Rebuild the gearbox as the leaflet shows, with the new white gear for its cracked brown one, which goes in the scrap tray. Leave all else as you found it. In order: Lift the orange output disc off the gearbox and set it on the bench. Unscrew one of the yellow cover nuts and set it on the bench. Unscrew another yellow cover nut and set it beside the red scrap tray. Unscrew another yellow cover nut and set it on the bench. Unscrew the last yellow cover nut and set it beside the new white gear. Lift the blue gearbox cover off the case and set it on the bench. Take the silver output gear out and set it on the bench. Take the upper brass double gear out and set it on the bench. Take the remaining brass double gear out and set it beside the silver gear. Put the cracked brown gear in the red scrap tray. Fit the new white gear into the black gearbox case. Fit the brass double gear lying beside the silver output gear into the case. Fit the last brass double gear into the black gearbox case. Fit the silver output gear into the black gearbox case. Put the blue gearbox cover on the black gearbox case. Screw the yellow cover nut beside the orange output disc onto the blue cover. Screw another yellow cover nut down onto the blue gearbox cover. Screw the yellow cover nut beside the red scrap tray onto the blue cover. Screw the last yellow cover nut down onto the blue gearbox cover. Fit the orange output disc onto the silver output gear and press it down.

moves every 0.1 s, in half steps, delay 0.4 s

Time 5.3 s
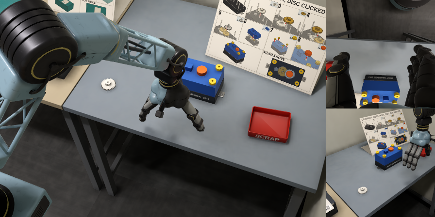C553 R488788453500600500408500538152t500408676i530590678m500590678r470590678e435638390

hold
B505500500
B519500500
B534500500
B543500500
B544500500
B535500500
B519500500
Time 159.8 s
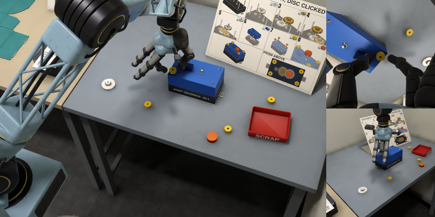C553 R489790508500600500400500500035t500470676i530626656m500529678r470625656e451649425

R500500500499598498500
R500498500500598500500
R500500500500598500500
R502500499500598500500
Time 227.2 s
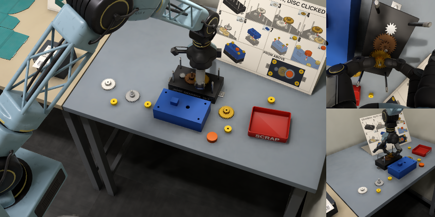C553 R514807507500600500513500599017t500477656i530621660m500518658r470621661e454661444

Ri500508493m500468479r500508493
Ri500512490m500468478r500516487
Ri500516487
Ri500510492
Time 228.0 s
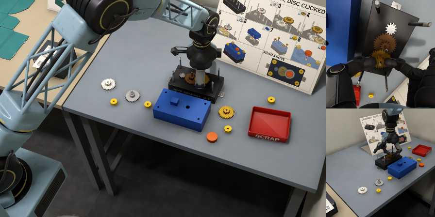C553 R514807507500600500514500599017t500478657i530622659m500518659r470625657e454661443

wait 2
R500498500
R500492500
R500480500
R500466500
R500446500
R496426499
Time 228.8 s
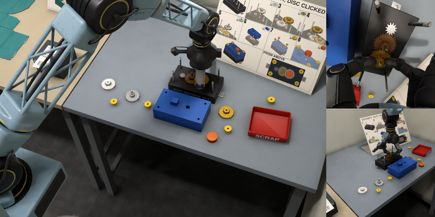C553 R514807507500600500514500599017t500478657i530626656m500518659r470626656e454661443

R475410502500506500500
R447408506500510502500e449444474
R415432511500512502500
R394466512500512500500
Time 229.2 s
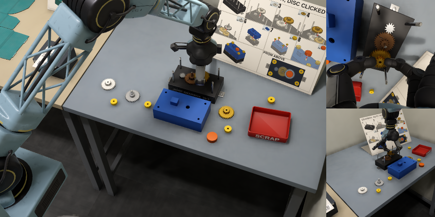C553 R514798507500600500514500599017t500478657i530626656m500518659r470626655e450656440

R384504514500512500500
R386532514498512501500
R401562512498512501500
R416582509500512502500
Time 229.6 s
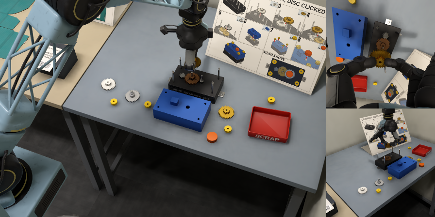C553 R501782508500600500521500598017t500478657i530626656m500518659r470626655e438644437

R435598505500512502500
R456604504500512500500
R474596504500510500500
R487578501502506500500
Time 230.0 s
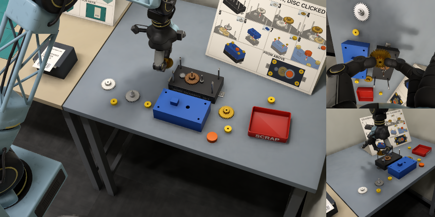C553 R478791511501600500530500596017t500478657i530626656m500518659r470626655e430643443

R498556500502504500500
R500538500
R498518500
hold
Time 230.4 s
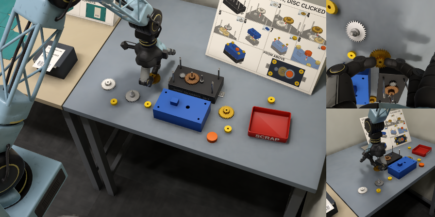C553 R469812512500600499537501593017t500478657i530626656m500518659r470626655e434652454

hold
hold
Rt500510495m500482491
Rt500501500m500499500
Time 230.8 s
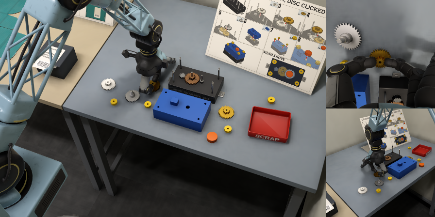C553 R469819512500600500538500592017t500478657i530626656m500518659r470626655e435654456

Rt500499500m500500501
Rm500501500
R501502502t500499499
Rt500499499m500501499
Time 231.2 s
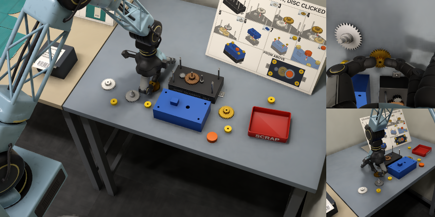C553 R469819512500600500538500592017t500478657i530626656m500518659r470626655e435654456

Rt500495500m500505500
Rt500493500m500509500r500499501
Rt500493501i500499501m500509501
Rt500498501m500508501
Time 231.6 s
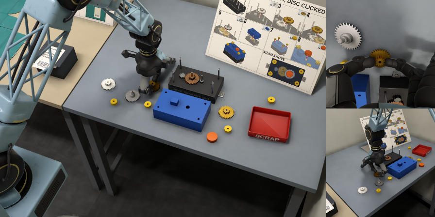C553 R469819512500600500538500592021t500476657i530626656m500519659r470626655e435654456

hold
Rt500502501m500504501
R500494500
R500480500
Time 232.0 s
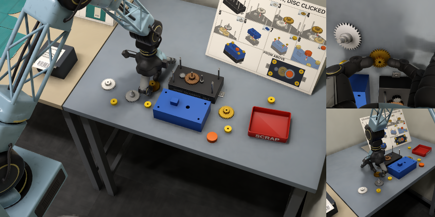C553 R469819512500600500538500592034t500470657i530625656m500527659r470625656e435655456

R504450499500504500500t500503499i500499501m500496499r500498502
R515414497500510500500t500508497i500496504m500487495r500493506
R540396497500514500500t500499500i500499500m500497500r500499500
R570400498500518500500t500501500m500497500r500500499
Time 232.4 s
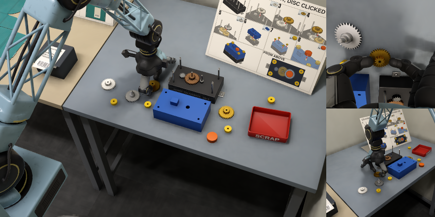C553 R469817512500600500538500592036t500471658i530625657m500531660r470625656e435653455

R599424497500520500500t500496502i500503498m500504503r500504497
R618454495498518501500
R619496493498518501500t500498500
R608540495500518500500
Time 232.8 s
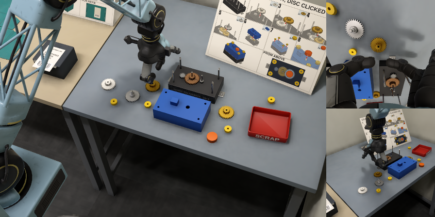C553 R477798512500600501547499588027t500474657i530622659m500524659r470622659e431645446

R575566495500514500500
R535576498
R508564500
R498544500
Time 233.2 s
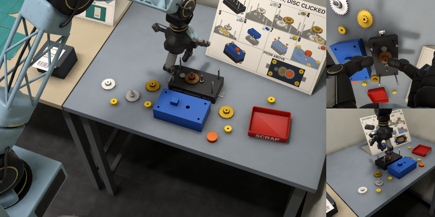C553 R501795511500600500559501581031t500472658i530625657m500526660r470624657e441652447

R498522500
R498508500
hold
hold
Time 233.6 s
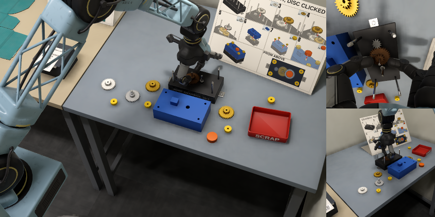C553 R506808511499600499561501579031t500472658i530625657m500526660r470624658e447660451

Rm500501501
Rt500504500m500497500
Rt500506500m500496500
Rt500505500
R500502500m500496501
Rt500497501m500496501
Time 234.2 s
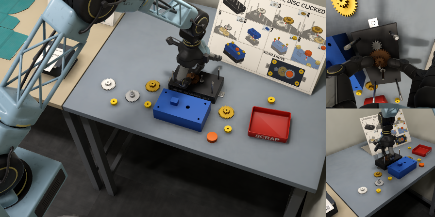C553 R506809511500600500561500579031t500472657i530625657m500526660r470624658e447660451

Rm500496501
Rt500497500m500495500
Rt500499500m500500501
Rt500509496i500497503m500488494r500499501
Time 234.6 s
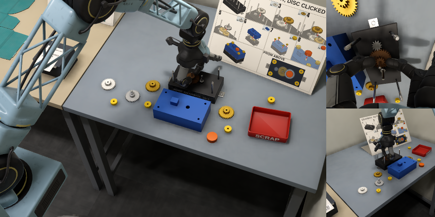C553 R506809511500600500561500579022t500475658i530625657m500520660r470624658e447660451

Rt500517492i500493506m500477486r500495504
Rt500523487i500493506m500468477r500492507
Rt500520489i500492506m500470479r500491507
Rt500521489i500492506m500468478r500492506
Ri500492506r500492506
Ri500492505r500492505
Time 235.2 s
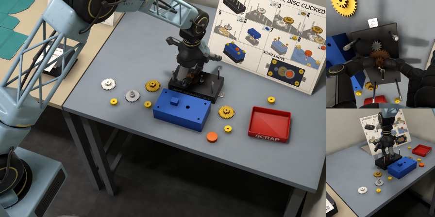C553 R506809511500600500561500579017t500476657i530623659m500517659r470623659e447660451

Ri500492505r500492505
Ri500492505r500495503
Ri500516488r500516487
Ri500519486r500518487
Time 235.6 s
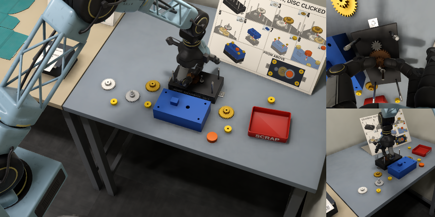C553 R506809511500600500561500579017t500478657i530612667m500517659r470612668e447660451

Ri500519486r500517486
Rr500509492
hold
Rr500505495
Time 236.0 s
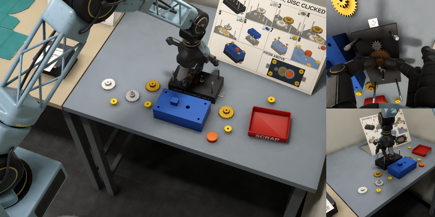C553 R506809511500600500561500579017t500478657i530607670m500517659r470608670e447660451

hold
hold
hold
hold
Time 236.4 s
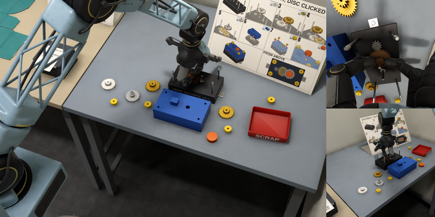C553 R506809511500600500561500579017t500478657i530624657m500517659r470623659e447660451

R500496500
R500488500
R500468500
R500444500
R500416500e478460470
R505400495500502500500
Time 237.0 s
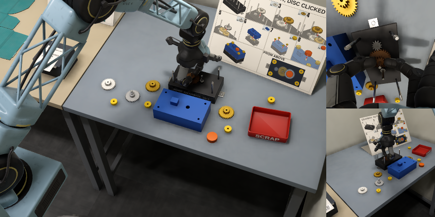C553 R506808511500600500561500579016t500478657i530624657m500518660r470623658e447660451

R535414473500510500500
R567442452500520500500
R591472435500526502500
R596490430500526502500
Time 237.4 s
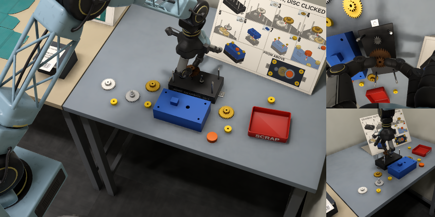C553 R506792510500600500561500579016t500478657i530624657m500518660r470623658e442652445

R597500428500524500500
R596504430500524500500
R597512428500524500500
R594518432500524498500
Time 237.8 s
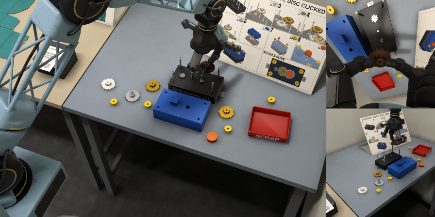C553 R523784498500600500574500568016t500478657i530624657m500518660r470623658e446651439

R592528431499526498500
R592534433500526498500
R584548440500524500500
R573560443500522500500
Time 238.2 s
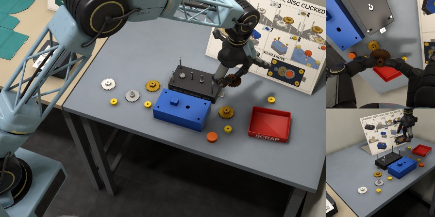C553 R541786485499600500583501555016t500478657i530624657m500518660r470623658e454656436

R549566464500520498500
R529562480501516496500
R510544492
R502522499499502498500
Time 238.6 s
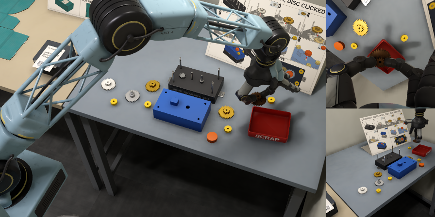C553 R562796470499600500593501537016t500478657i530624657m500518660r470623658e469671432

R500506500
R498502501
hold
hold
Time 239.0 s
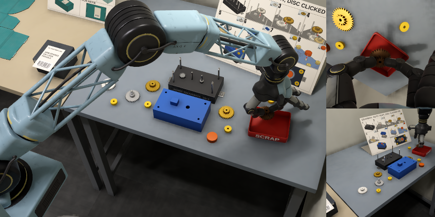C553 R566806467500600500595500530016t500478657i530624657m500518660r470623658e473677433

hold
hold
R512510482502504500500
R524524467502506500500
R521544472
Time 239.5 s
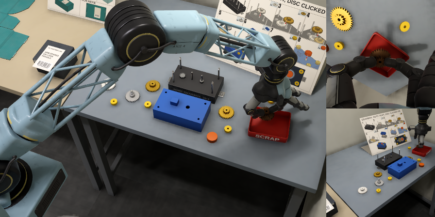C553 R566806467500600500595500530016t500478657i530624657m500518660r470623658e472677433

R506554491
R498546501
R500526500
R500510500
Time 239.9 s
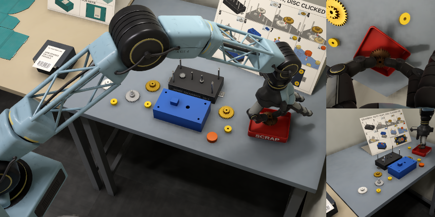C553 R569811462500600500596500528016t500478657i530624657m500518660r470623658e476681431

hold
hold
hold
Rt500510495i500501499m500482490r500502498
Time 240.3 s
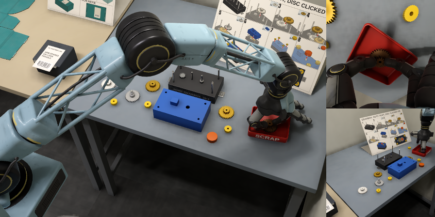C553 R569818463500600500596500528016t500478657i530624657m500518660r470623658e478685432

Rt500499500i500501500m500499500r500501500
Rm500500501
Rt500499500m500501500r500501499
Rr500500501
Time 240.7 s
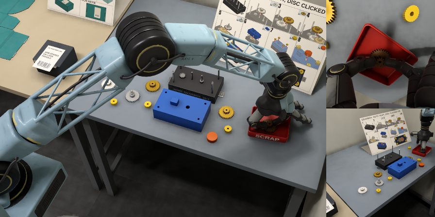C553 R569818463500600500596500528016t500478657i530624657m500518660r470623659e478685432

Rt500499499m500501499r500498502
Rt500495499m500505499r500500501
Rt500492500m500508499r500501499
Rm500508500
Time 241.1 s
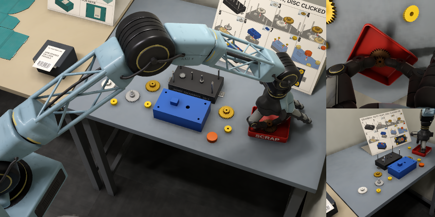C553 R569818463500600500596500528020t500476658i530625657m500519661r470624658e478684432

Rt500498501m500504500r500503497
Rt500501501
Rm500499500r500503497
R500492500r500504496
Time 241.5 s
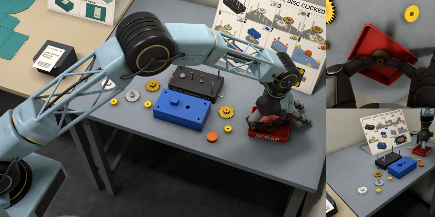C553 R569818463500600500596500528033t500470657i530625657m500526660r470622660e478684432

R500476500
R498456500
R498440500r500503497
R480428508500498500500
R446426520500492500500
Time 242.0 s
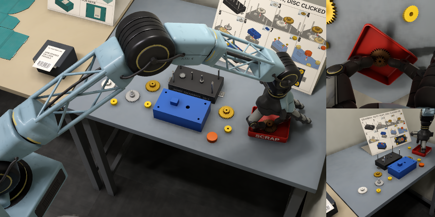C553 R569817463500600500596500528033t500471658i530625657m500527660r470622660e477684432

R414434533498486500500
R394452539498484501500r500503497e435420505
R385468543500486502500e436428503
R383478542500486502500
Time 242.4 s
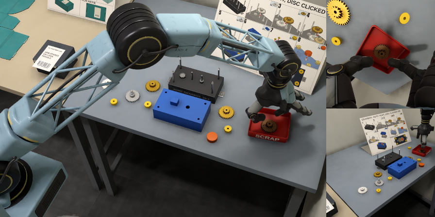C553 R564802465500600501595499530032t500471658i530625657m500526660r470621661e470672431

R381482544500486502500r500503497
R381488544500486502500
R381490542500486502500r500503497
R381492544500484502500r500503497
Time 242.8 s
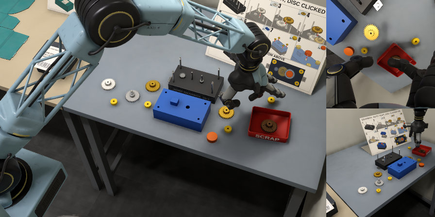C553 R540794473501600501591499540032t500471658i530625657m500526660r470620661e456656432

R382496546500484502500r500506494
R383498544498486501500
R381500544498486501500
R381502544500486502500
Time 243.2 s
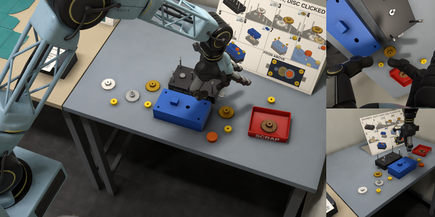C553 R518792481501600501587499549032t500471658i530625657m500526660r470618663e445648434

R383506544500486502500
R383508544500486502500
R381510544500484502500
R383512544500484500500
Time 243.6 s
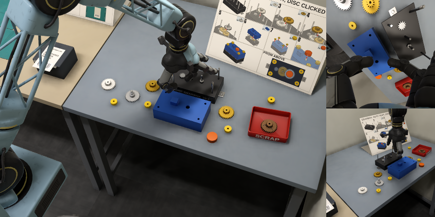C553 R489792492501600500581499559032t500471658i530625657m500526660r470619662e429639438

R383516544500486500500
R383520544500486502500
R386526541500486502500
R390536542502486500500
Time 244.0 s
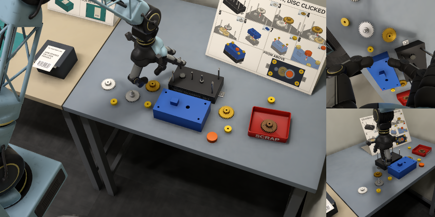C553 R464794501501600500573500568032t500471658i530625657m500526660r470619662e419636442

R405546535502486500500
R432554525500488502500
R462550514500492502500
R484534507
